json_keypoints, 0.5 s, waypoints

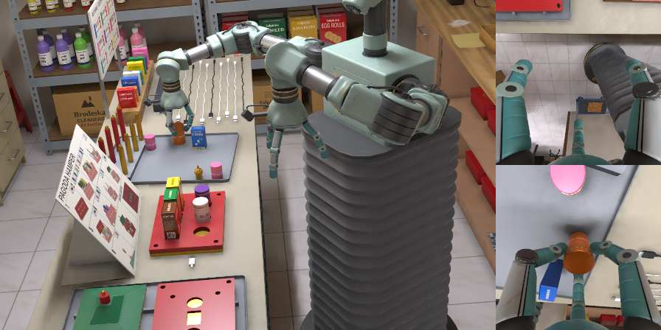R 345 -668 61, 0 0 -100, -79 -61 0, 39, tips 0 -28 146, 25 14 147, -22 13 147. L 422 161 329, 0 0 -100, 0 -100 0, 142, tips 0 82 147, 71 -41 147, -71 -41 147. Base. Camera 1207 1390 1124, -42 -77 -49, -85 52 -8
{"right": {"points": [345.0, -667.8, 181.2, 368.0, -649.7, 61.1, 321.3, -685.4, 61.2], "thumb": [0.0, -27.5, 146.4], "index": [24.8, 14.3, 146.6], "middle": [-22.5, 13.2, 146.6]}, "left": {"points": [422.6, 161.2, 448.8, 422.4, 80.3, 328.7, 422.3, 242.4, 328.9], "thumb": [0.0, 82.0, 146.6], "index": [71.1, -41.0, 146.5], "middle": [-71.1, -41.0, 146.5]}, "base": [0.0, 0.0, 0.000]}

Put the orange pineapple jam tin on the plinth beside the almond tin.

{"right": {"points": [364.1, -617.0, 241.5, 381.7, -603.4, 121.5, 346.9, -630.0, 121.4], "thumb": [0.0, -17.5, 143.4], "index": [11.8, 6.3, 141.6], "middle": [-10.5, 6.1, 141.4]}, "left": {"points": [422.1, 161.4, 449.0, 422.0, 80.4, 329.0, 421.9, 242.5, 329.0]}}
